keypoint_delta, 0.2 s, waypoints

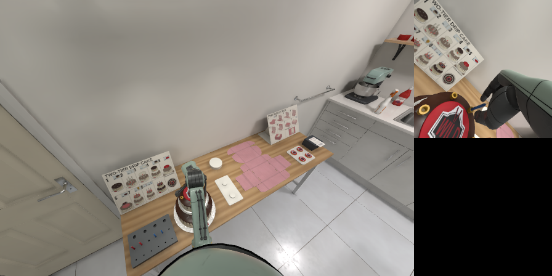R -85 747 488, 17 96 22, -47 -11 87, 13, tips 19 33 148, 21 80 150, 8 51 88, -13 48 79. Base. Head 13 42. Camera 1816, 0 67 74, 100 0 0

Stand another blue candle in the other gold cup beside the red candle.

R500488500502501496498500504t500500500i500500500m500501502r500500500 B500500500 E500500
